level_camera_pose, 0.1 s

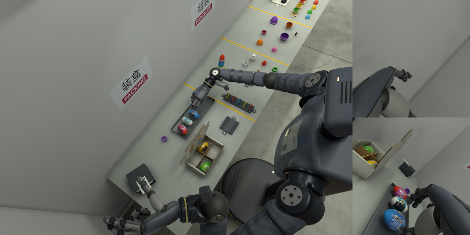R 29 1135 657, -35 91 -24, -55 -41 -73, 47, tips 15 16 124, 24 78 125, 7 78 126, -10 40 66, -21 39 59. L -175 545 57, -86 3 51, 50 22 83, 96, tips 15 12 123, 23 -106 124, 6 -106 125, -10 -40 66, -22 -39 60. Camera 2030, -8 89 46, 100 9 0
R507784414465591476445459427047t500500500i500500500m500500500r500500500l500500500 L456636264414503551550522583096t500500500i500500500m500500500r500500500l500500500

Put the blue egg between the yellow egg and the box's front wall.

R507784414465591477445460427047l499500499 L457636264414502551550522584096i499500500
